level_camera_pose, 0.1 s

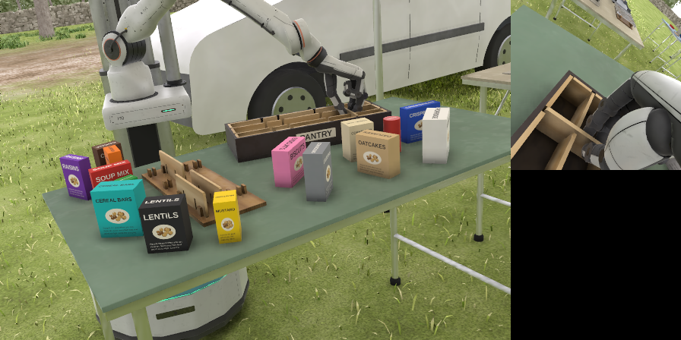R 238 419 1573, 7 100 0, 97 -7 24, 1, tips 21 54 176, 33 76 178, 9 75 178, -14 61 80, -31 59 72. Base. Camera 491, -4 34 94, 99 12 0
R559605643507600500597493524001t500500500i500500500m500500500r500500500l500500500 B500500500

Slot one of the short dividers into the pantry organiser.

R560606643507600500597493524000t500508497i500497499m500495497l501499501
